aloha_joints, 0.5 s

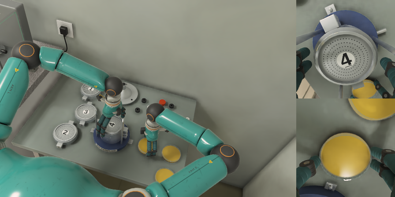R joints 102 68 -78 114 89 -80 -140, 465 -177 24, 1 0 -100, -87 -49 -1, 79, tips 0 -50 146, 12 47 147, -12 47 147. L joints 138 41 -103 100 -67 68 58, 456 -6 100, 1 0 -100, 93 -37 0, 114, tips 0 67 146, 12 -65 147, -12 -65 147. Torso joints 393. Base. Camera -141 -252 999, 66 12 -74, 31 -94 12
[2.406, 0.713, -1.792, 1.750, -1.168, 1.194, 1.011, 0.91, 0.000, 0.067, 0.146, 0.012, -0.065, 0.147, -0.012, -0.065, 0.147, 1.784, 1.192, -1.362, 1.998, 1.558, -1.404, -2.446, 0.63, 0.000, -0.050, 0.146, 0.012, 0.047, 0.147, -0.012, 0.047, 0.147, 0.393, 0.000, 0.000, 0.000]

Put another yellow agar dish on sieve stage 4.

[2.538, 0.783, -1.681, 1.653, -1.013, 1.413, 0.876, 0.91, 0.000, 0.067, 0.146, 0.012, -0.065, 0.147, -0.012, -0.065, 0.147, 1.899, 1.226, -1.326, 2.001, 1.684, -1.490, -2.457, 0.51, 0.000, -0.040, 0.146, 0.012, 0.039, 0.147, -0.012, 0.039, 0.147, 0.394, 0.000, 0.000, 0.000]
